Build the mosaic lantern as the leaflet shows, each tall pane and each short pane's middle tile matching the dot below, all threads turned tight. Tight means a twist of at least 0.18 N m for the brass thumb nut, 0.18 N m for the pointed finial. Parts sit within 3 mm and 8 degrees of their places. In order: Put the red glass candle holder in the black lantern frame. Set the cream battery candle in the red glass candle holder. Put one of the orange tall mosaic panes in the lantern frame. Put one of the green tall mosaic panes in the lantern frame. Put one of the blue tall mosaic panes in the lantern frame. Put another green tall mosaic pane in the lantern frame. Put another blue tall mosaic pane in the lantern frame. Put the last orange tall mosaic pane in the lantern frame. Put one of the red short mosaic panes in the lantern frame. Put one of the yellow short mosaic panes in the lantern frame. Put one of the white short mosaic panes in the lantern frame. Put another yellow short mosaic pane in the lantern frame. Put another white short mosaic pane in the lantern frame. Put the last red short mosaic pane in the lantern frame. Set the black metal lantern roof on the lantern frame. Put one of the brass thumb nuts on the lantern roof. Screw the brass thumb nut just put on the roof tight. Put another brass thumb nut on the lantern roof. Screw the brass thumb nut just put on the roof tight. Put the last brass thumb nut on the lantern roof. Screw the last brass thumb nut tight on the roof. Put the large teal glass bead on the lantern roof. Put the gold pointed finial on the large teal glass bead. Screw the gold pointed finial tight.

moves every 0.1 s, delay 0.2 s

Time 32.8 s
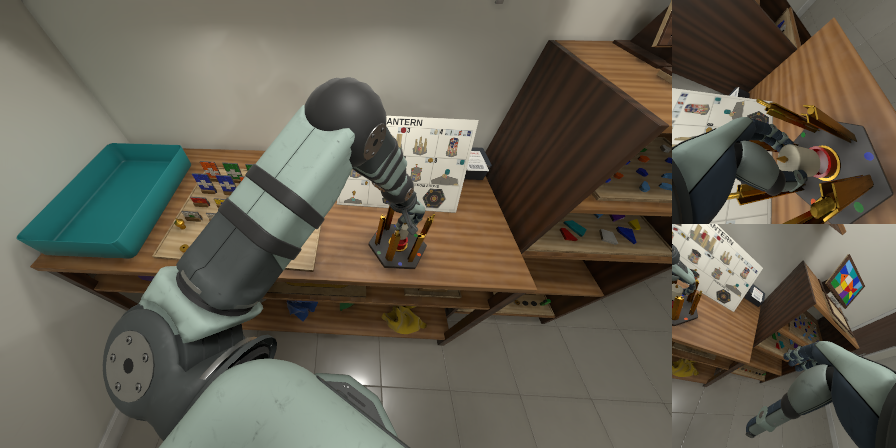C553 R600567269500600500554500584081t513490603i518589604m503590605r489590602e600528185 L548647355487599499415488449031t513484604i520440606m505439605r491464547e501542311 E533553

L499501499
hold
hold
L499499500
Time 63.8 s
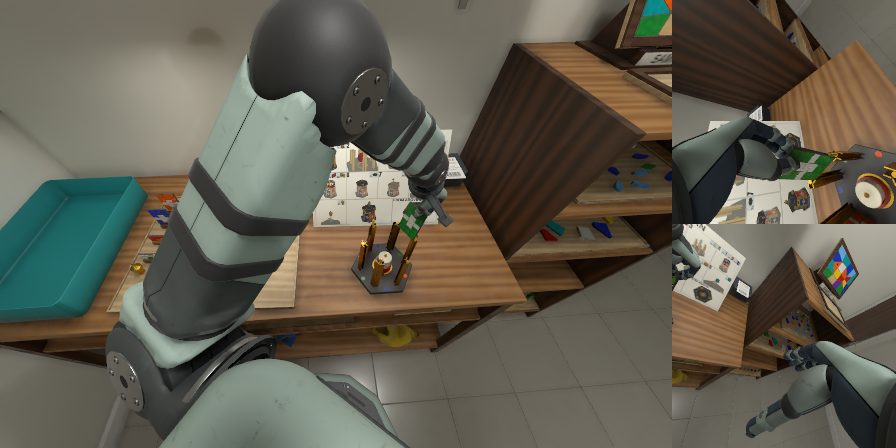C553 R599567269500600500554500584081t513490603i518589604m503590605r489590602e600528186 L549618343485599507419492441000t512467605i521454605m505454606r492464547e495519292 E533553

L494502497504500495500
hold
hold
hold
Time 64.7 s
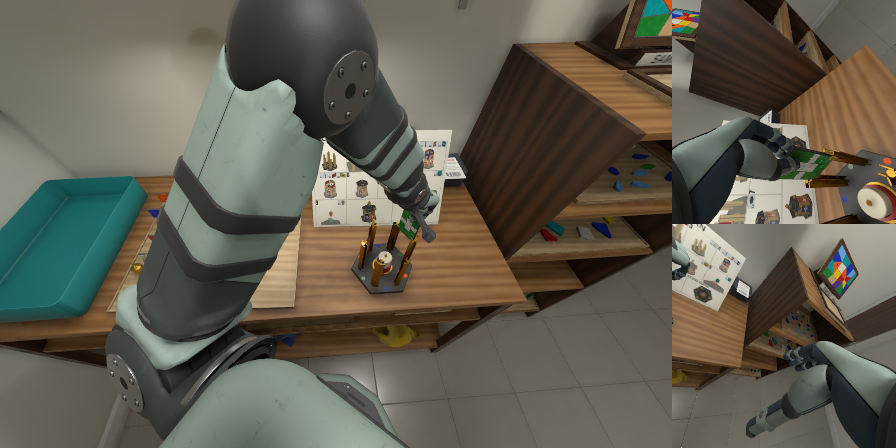C553 R600567269500600500554500584081t513490603i518589604m503590605r489590602e600528186 L547622342493599513419502441000t512467605i521454605m505454606r492464547e496521294 E533553

L498533500e507522522
L498533499
L498531499
L499528499
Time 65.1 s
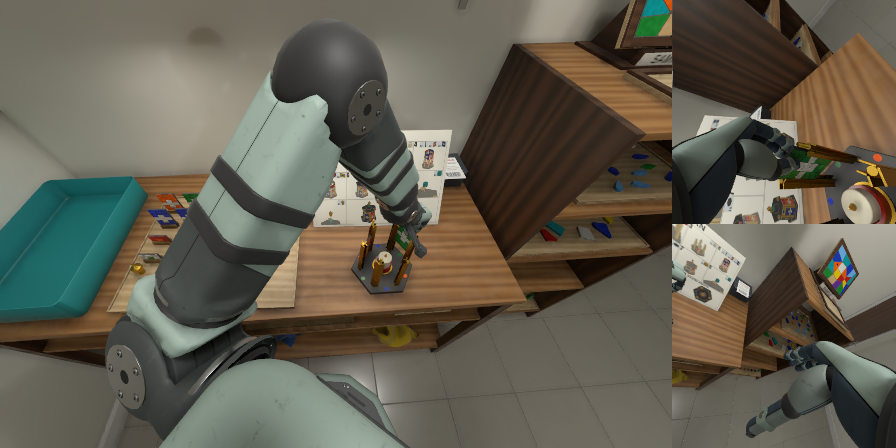C553 R600567269500600500554500584081t513490603i518589604m503590605r489590602e600528186 L547636342493599512419502441000t512467605i521454605m505454606r492464547e499530302 E533553

L499521499
L498512500
L498504500
hold
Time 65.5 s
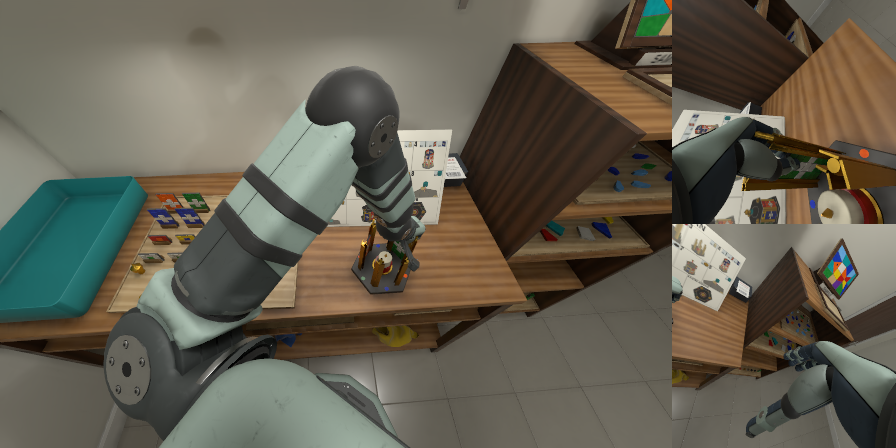C553 R600567269500600500554500584081t513490603i518589604m503590605r489590602e600528186 L547648341493599512419502441000t512467605i521454605m505454606r492464547e503537306 E533553

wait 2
L499501500t502483493i497509496m500509495
Lt501494498i499503499m500503499
Lt500501500i501500500m499500500
Li501499500m499499500
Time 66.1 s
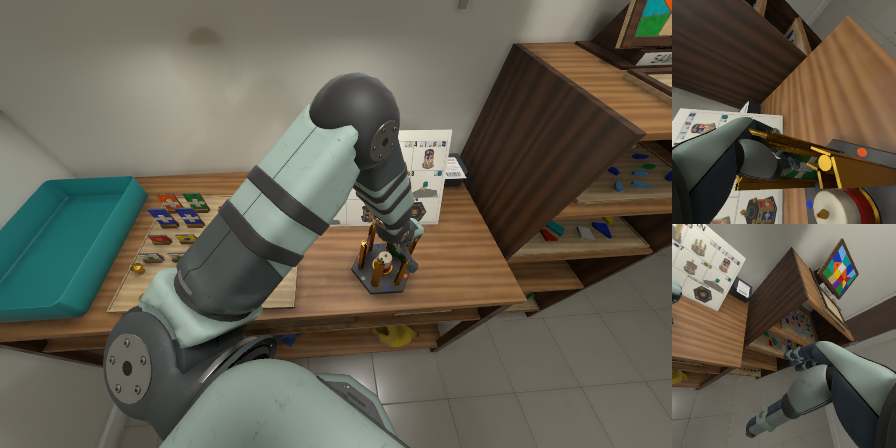C553 R600567269500600500554500584081t513490603i518589604m503590605r489590602e600528186 L547648342494599512419502441001t512468605i520454605m505454606r492464547e503537306 E533553

Li500499500m500499500
Lt500500499i500499500m500499500
Lt500502500i500497500m500497500
L499499499t500507499i500492499m500493499r500501502
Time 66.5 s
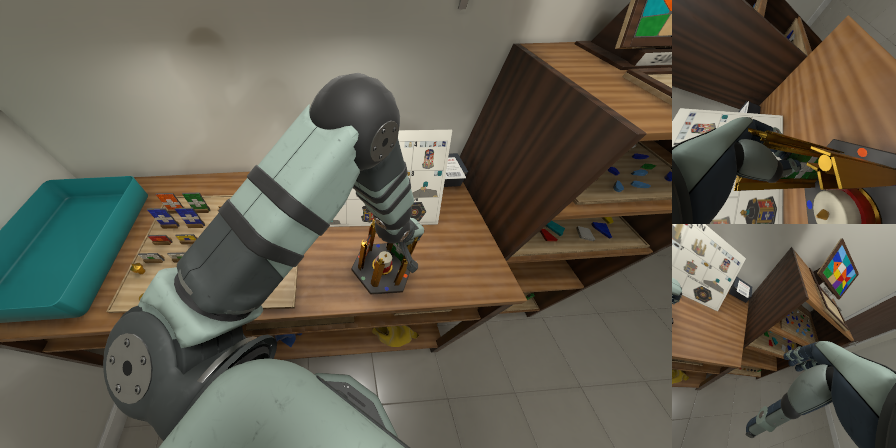C553 R600567269500600500554500584081t513490603i518589604m503590605r489590602e600528186 L547648342494599512419502441004t512469605i521453605m505452606r492464547e503537306 E533553

L499490499t500508499i500491500m500493499r500501504
L499478499t501505500i499495501m501495500r500502505
L499463500m501498500r500501505
L496452500r500500504
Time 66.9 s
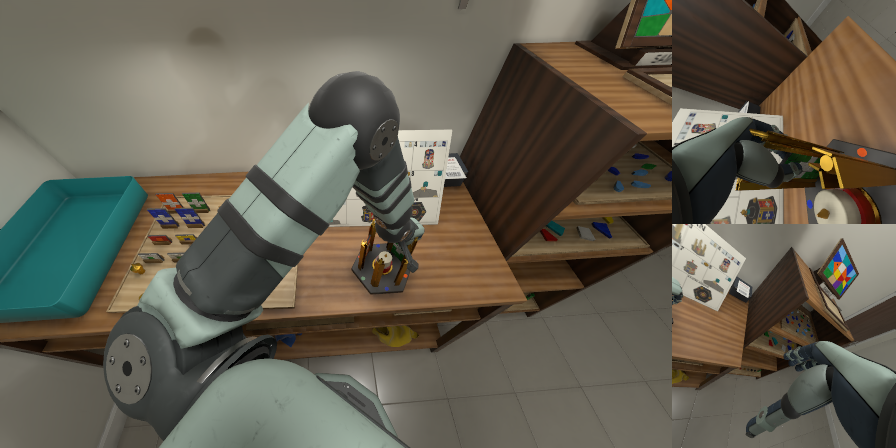C553 R600567269500600500554500584081t513490603i518589604m503590605r489590602e600528185 L547645341494599512419502441018t512476604i521445605m505446605r492465550e501534304 E533553

L484454502500498500500i500501500
L471462505500495500500
L455478509499492499500r500500501
L443493512499490499500
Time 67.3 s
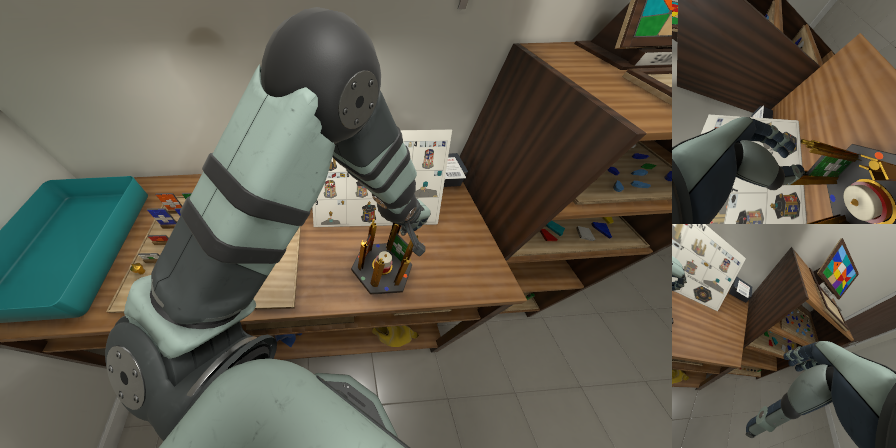C553 R599567269500600500554500584081t513490603i518589604m503590605r489590602e600528186 L542627343493599513420502439020t513477605i520445606m506445605r492466555e491520298 E533553

L440500512499490500500
L439500512499490500500
L439500512499490500500
L438500511499490500500
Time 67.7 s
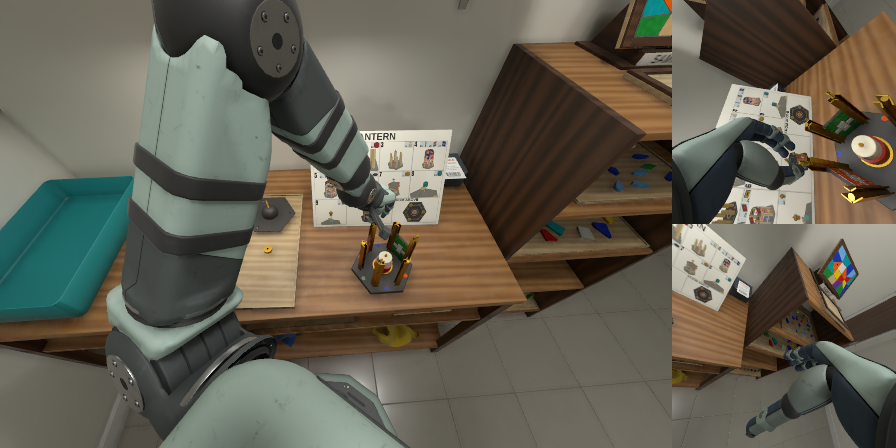C553 R600567269500600500554500584081t513490603i518589604m503590605r489590602e600528186 L518623347493599510430502428020t513477605i520445606m506445605r492466555e476515300 E533553

L438501512500489500500
L439502512500489500500
L443504511499490500500
L448506510499491500500
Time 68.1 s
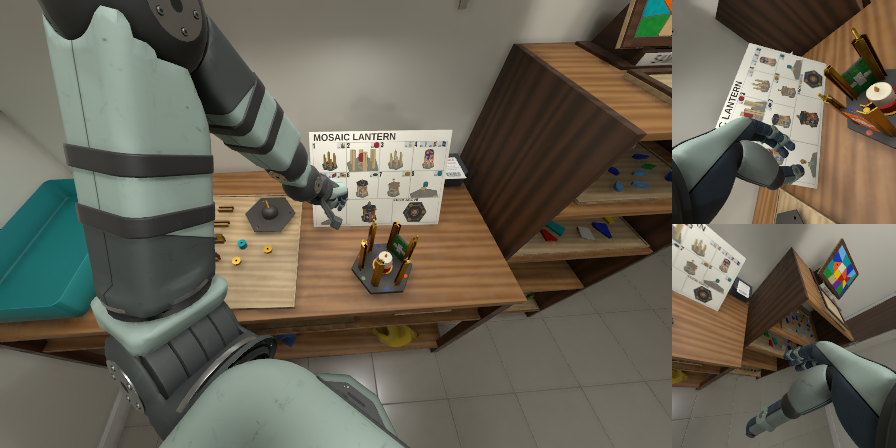C553 R600567269500600500554500584081t513490603i518589604m503590605r489590602e601528186 L491623353492599508443502418020t513477605i520445606m506445605r492466556e457514303 E533553

L452507509500492500500
L452507509500492500500
L452508509500492500500e487506505
L453509509500492500500e505505509
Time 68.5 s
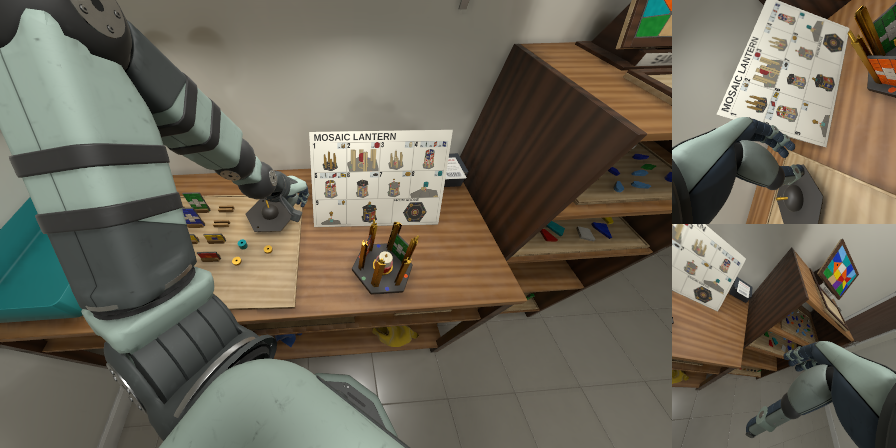C553 R600567269500600500554500584081t513490603i518589604m503590605r489590602e601528186 L468626357491599506455502411020t513477605i520445606m506445605r492466556e442517304 E533553

L454509509500492501500e508507512
L454508509499492500500e495510510
L453509508499492500500e489512510
L451509508500491500500e490514512
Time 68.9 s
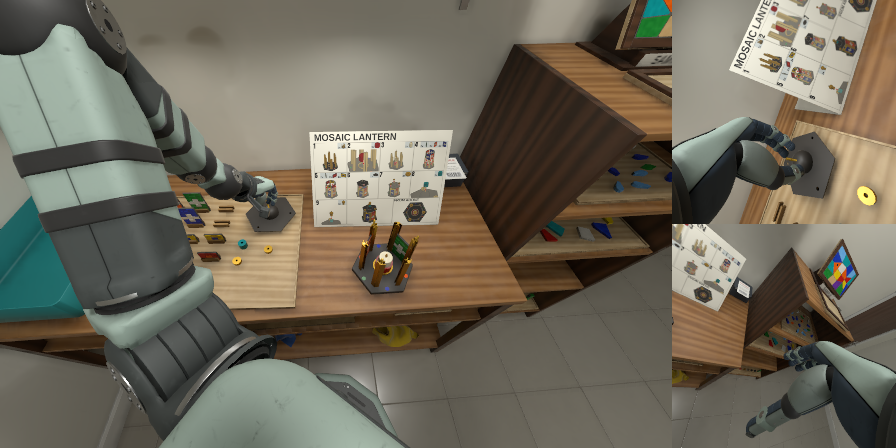C553 R600567269500600500554500584081t513490603i518589604m503590605r489590602e601528186 L447630362490599504466501406019t513477605i520445606m506445605r492466556e441520309 E533553

L453508509500491499500e486514510
L454509508500492499500
L454509508500492500500
L454509509500492500500
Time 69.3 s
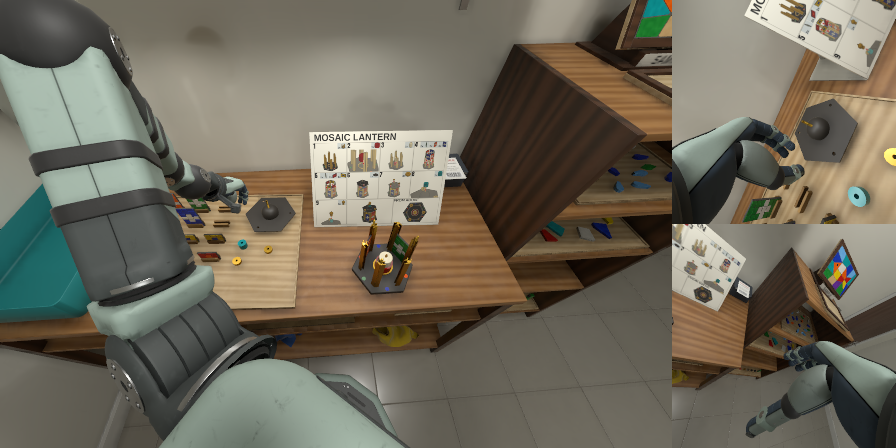C553 R600567269500600500554500584081t513490603i518589604m503590605r489590602e601528186 L426634366491600502479500402019t513477605i520445606m506445605r492466556e434527312 E533553

L453509509500492500500
L454508508500492500500
L453508508500492500500
L455509508500492500500
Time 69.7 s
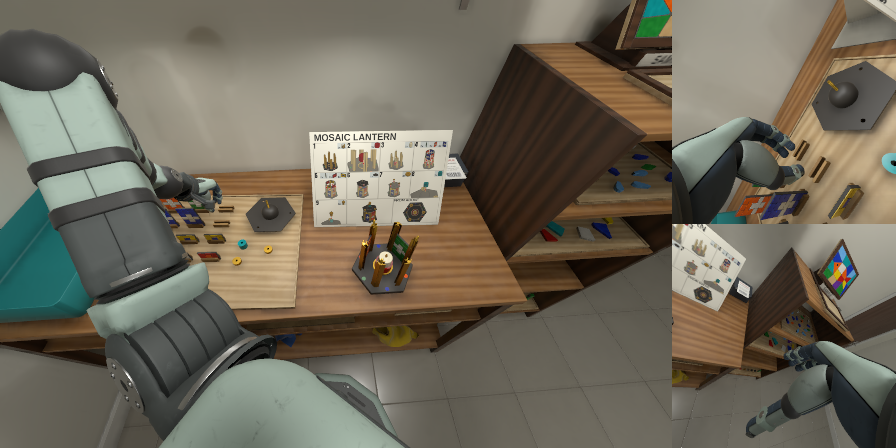C553 R600567269500600500554500584081t513490603i518589604m503590605r489590602e601528186 L405639370491600501491500400019t513477605i520445606m506445605r492466556e425535314 E533553

L462511507501493500500
L471513505501495500500
L484515502500497501500
L495515499
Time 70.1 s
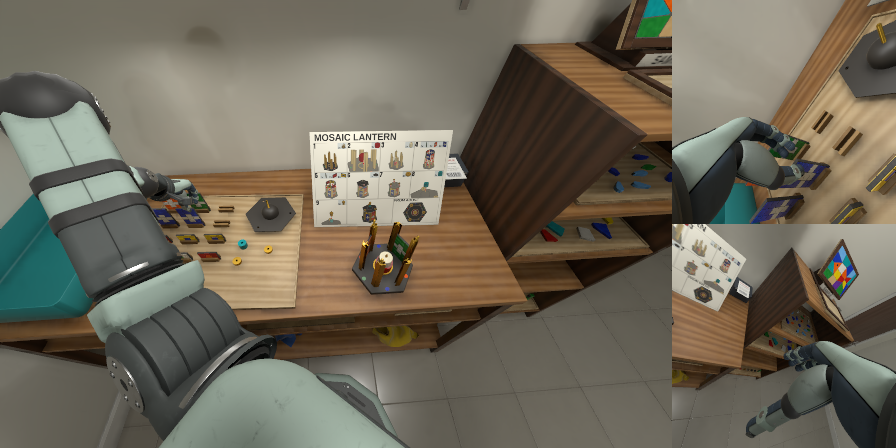C553 R600567269500600500554500584081t513490603i518589604m503590605r489590602e601528186 L387643374492600500501500400019t513477605i520445606m506445605r492466556e416544315 E533553

L500509499
hold
hold
hold
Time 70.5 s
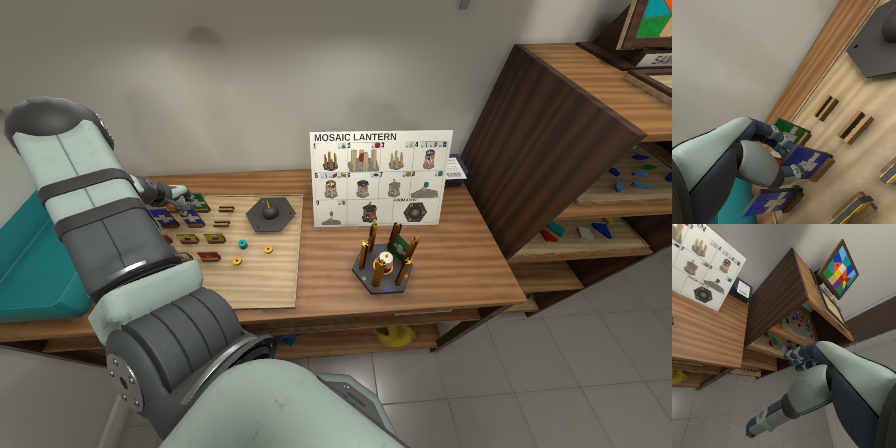C553 R600567269500600500554500584081t513490603i518589604m503590605r489590602e601528186 L384649374491600500503500400019t513477605i520445606m506445605r492466556e415548315 E533553

hold
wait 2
L502498498
hold
L502499498
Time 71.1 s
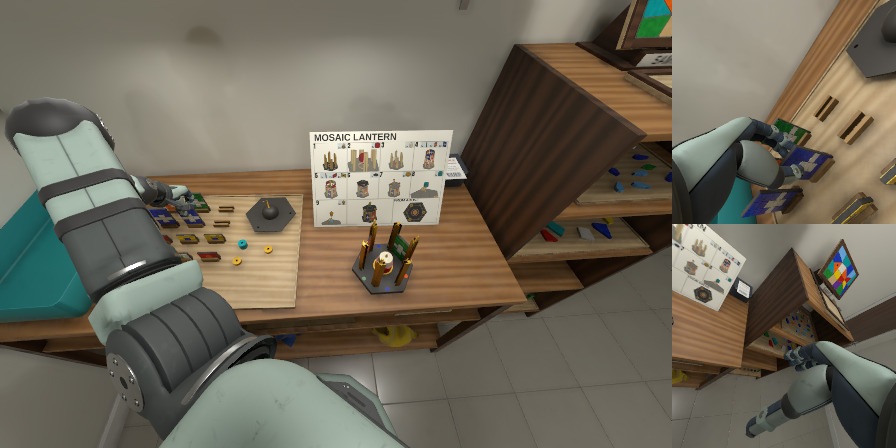C553 R600567269500600500554500584081t513490603i518589604m503590605r489590602e601528186 L385649374491600500503500400019t513477605i520445606m506445605r492466556e415548315 E533553

hold
L500499499
Lt500498500i500502500m500501500
L499500499501500500500t500494500i500506500m500505500
L498502500
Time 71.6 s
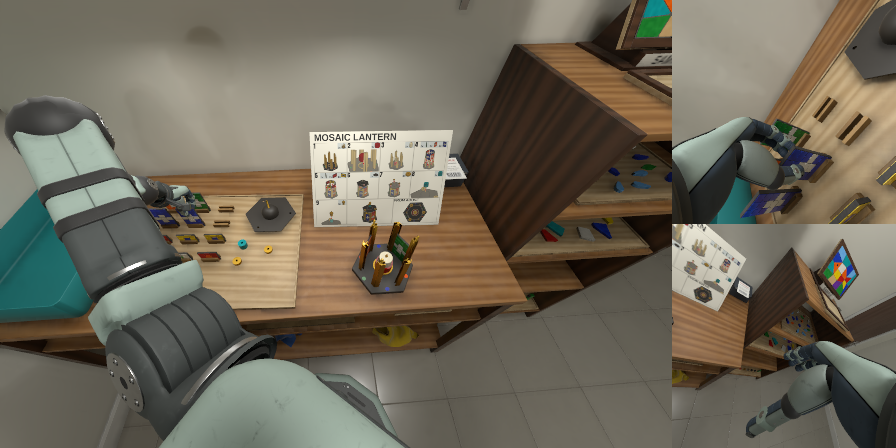C553 R600567269500600500554500584081t513490603i518589604m503590605r489590602e601528186 L385649374491600500503500400019t513476605i520445606m506445605r492466556e415548316 E533553

L499501500501500500500t500494500i500506500m500505500
L500500499t500495500i500506500m500505500
Lt500495500i500506500m500505500
Lm500505500
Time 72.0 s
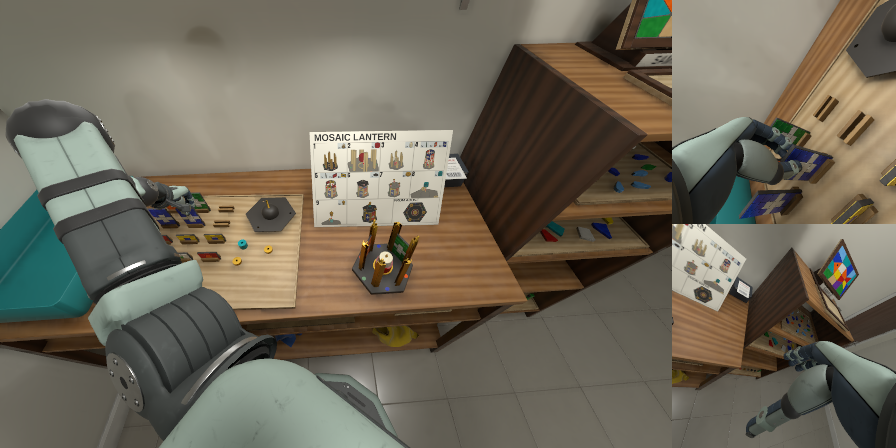C553 R600567269500600500554500584081t513490603i518589604m503590605r489590602e601528186 L385650374491600501503501400005t513470605i520452606m506451605r492466556e415549315 E533553

Lt500499499i499501499m500505500
Lt500493498i499505498m500502499
Lt501484494i498508497m499504497r500500498
Lt502476490i497511496m499507495
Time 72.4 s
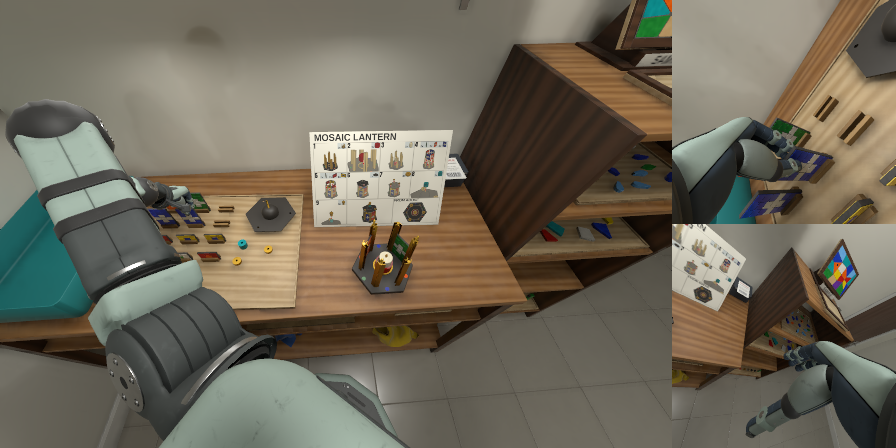C553 R600567269500600500554500584081t513490603i518589604m503590605r489590602e601528186 L385650374491600501503501400003t513470605i520455606m506455606r492466556e414549315 E533553

Lt503476490i497512495m499509495r500500497
L501497498i497513495
L502489498r500500498
L506480498r500500498
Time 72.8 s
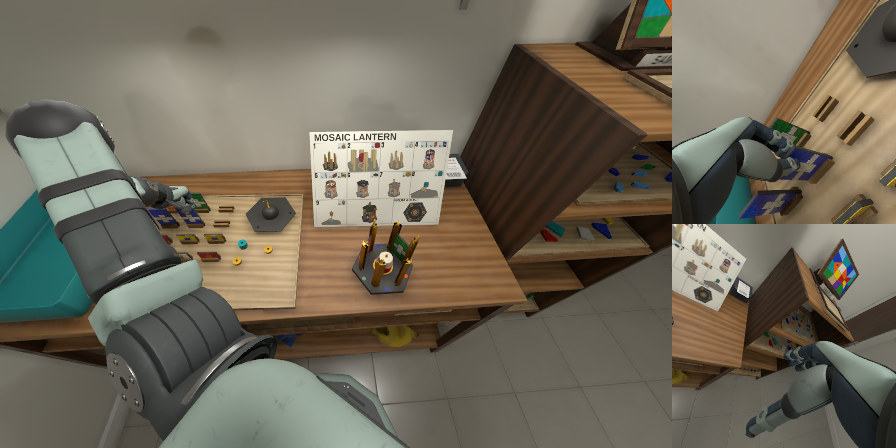C553 R600567269500600500554500584081t513490603i518589604m503590605r489590602e601528186 L385650374491600501503501400001t513468605i521455606m505454605r492466553e415548315 E533553

L523475495499500500500e516474497
L542475492498500500500r500500498
L553475491498499500500
L555476491498499500500m499510494r500500498
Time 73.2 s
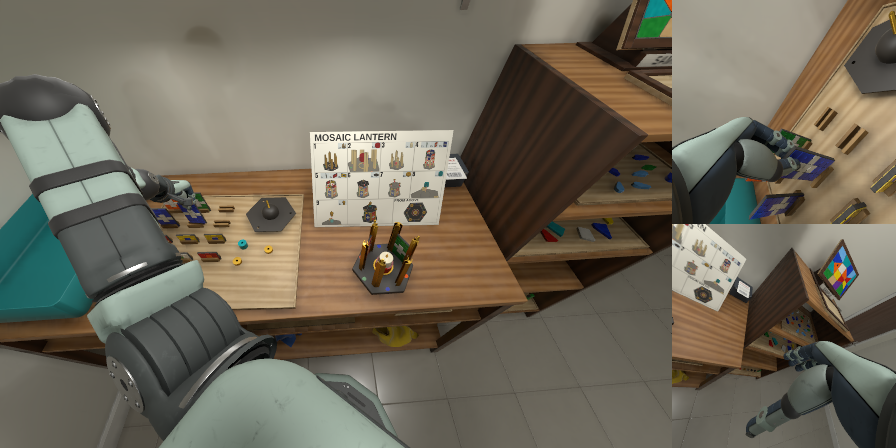C553 R600567269500600500554500584081t513490603i518589604m503590605r489590602e602528186 L395640373491600500503500400000t512468605i522456606m506454605r492466550e423537314 E533553

L557475490497500500500
L556476490497500500500
L556476490498500500500r500499499
L556475490498499499500
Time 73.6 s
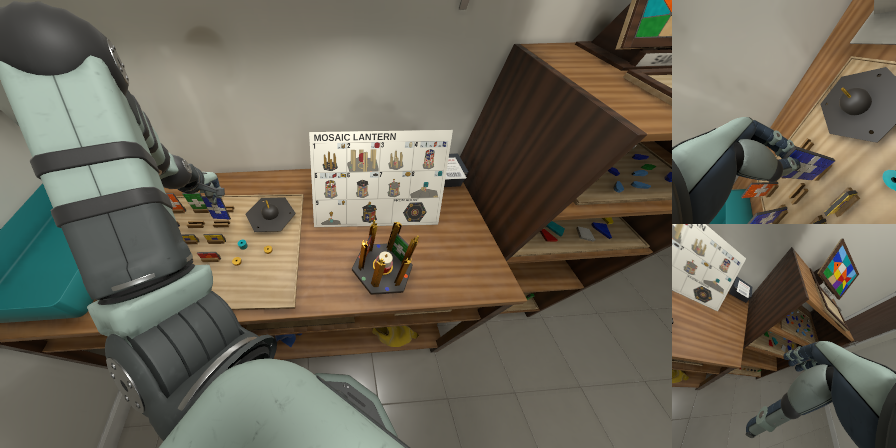C553 R600567269500600500554500584081t513490603i518589604m503590605r489590602e601528186 L420630369491600496504496400000t512468605i522456606m506454605r492466549e440523311 E533553

L556475490497499499500
L556475490497500500500t504477490r500499499
L556476490497500500500
L556477490
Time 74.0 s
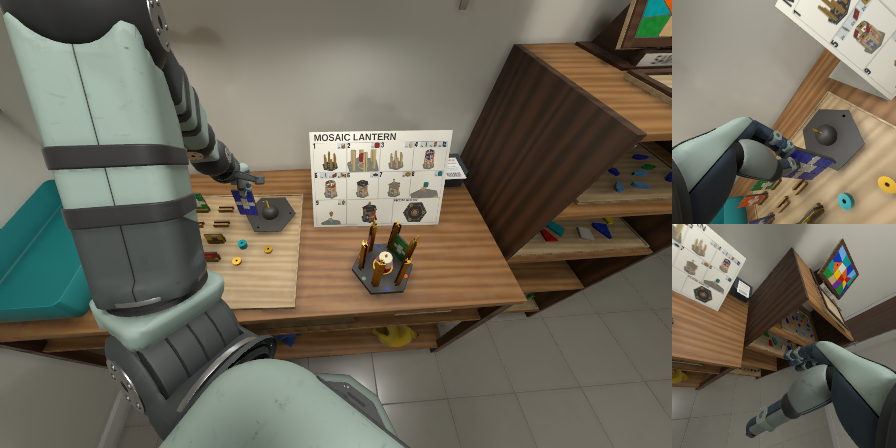C553 R600567269500600500554500584081t513490603i518589604m503590605r489590602e601528186 L445619365492599492505493400000t512468605i522456606m506454605r492465548e460514303 E533553

L556478490498500500500
L557481490497499499500
L559484491497499499500
L558489491497500500500
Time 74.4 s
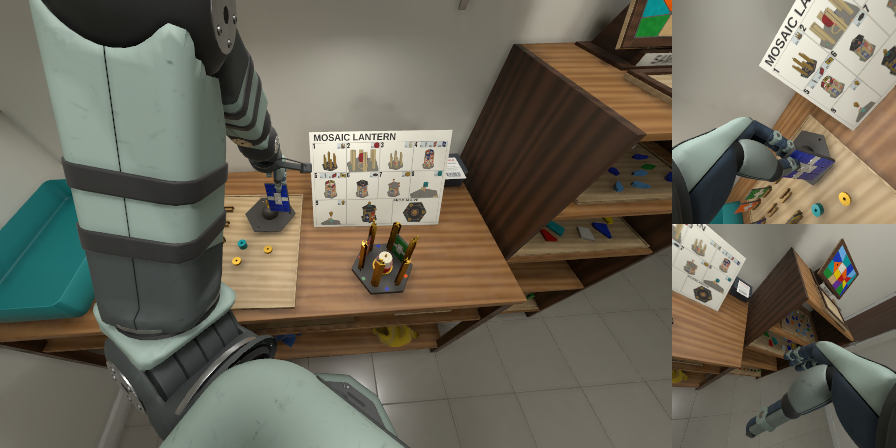C553 R600567269500600500554500584081t513490603i518589604m503590605r489590602e601528186 L471610360492599489506489401000t512468605i522456606m506454605r492464547e476510291 E533553

L560493491498500499500
L560497490498500499500e520506492
L560499490497500500500e510506502
L559499490497499499500e506507510
